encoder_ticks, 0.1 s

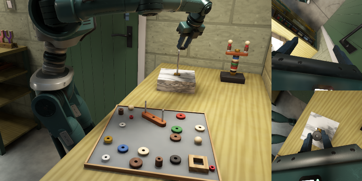R joints 98 17 -103 57 -49 75 -73, 566 -30 215, -14 48 -87, 96 29 0, 29. L joints -5 111 21 122 116 -91 37, 330 350 305, 0 0 -100, 0 100 0, 110. Torso joints 455. Base. Camera 220 -1041 436, 11 91 -40, 99 -12 1
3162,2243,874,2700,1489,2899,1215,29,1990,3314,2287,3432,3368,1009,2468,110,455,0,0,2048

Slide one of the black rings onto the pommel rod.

3162,2240,873,2704,1488,2895,1221,0,1990,3314,2287,3432,3368,1009,2468,110,455,0,0,2048
